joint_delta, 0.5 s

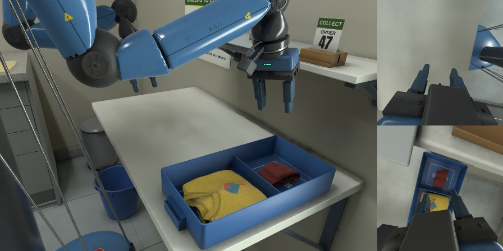R joints 2 14 100 4 -98 -40, 570 -221 1044, 27 5 -96, 61 -78 13, 50. L joints -16 -22 130 7 -95 -66, 322 117 1004, 19 -17 -97, -98 -12 -17, 50. Torso joints 842. Base. Camera 222 -693 1257, 26 86 -44, 96 -29 1

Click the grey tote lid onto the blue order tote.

R488498540493477313500 B500500500
